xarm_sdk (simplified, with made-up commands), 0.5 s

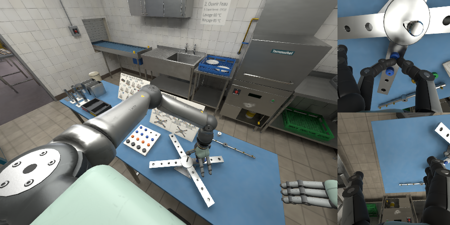R 396 -324 335, 0 0 -100, 0 100 0, 126, tips 0 -75 145, 23 74 147, 0 74 147, -23 74 147. L 485 36 90, -5 -6 -100, 69 72 -8, 0, tips 0 15 144, 23 -93 137, 0 -2 141, -23 -94 136. Base. Head 30 43. Camera 126 40 782, 63 37 -69, 50 -86 0
right.set_servo_cartesian([396.5, -323.7, 335.1, -179.9, -0.2, -179.9])
right.set_gripper_position(850)
right.move_thumb(0.0, -75.3, 145.1)
right.move_index(23.0, 73.7, 146.7)
right.move_middle(0.0, 73.7, 146.7)
right.move_ring(-23.0, 73.7, 146.7)
left.set_servo_cartesian([485.2, 36.4, 90.0, -175.7, 0.2, 136.0])
left.set_gripper_position(0)
left.move_thumb(0.0, 14.9, 143.9)
left.move_index(23.0, -92.7, 136.7)
left.move_middle(0.0, -2.0, 141.5)
left.move_ring(-23.0, -94.2, 135.9)
base.move(0.0, 0.0, 0.0)
head.move(30.3, 43.4)

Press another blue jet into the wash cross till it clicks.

right.set_servo_cartesian([396.7, -324.0, 335.1, -180.0, -0.2, -179.9])
right.move_index(23.0, 73.6, 146.8)
right.move_middle(0.0, 73.6, 146.8)
right.move_ring(-23.0, 73.6, 146.8)
left.set_servo_cartesian([483.9, 51.5, 145.8, -175.6, 0.1, 136.4])
left.set_gripper_position(236)
left.move_thumb(0.0, 27.2, 145.1)
left.move_index(23.0, -101.6, 129.7)
left.move_middle(0.0, -25.6, 146.4)
left.move_ring(-23.0, -102.4, 129.3)
base.move(0.1, 0.0, 0.0)
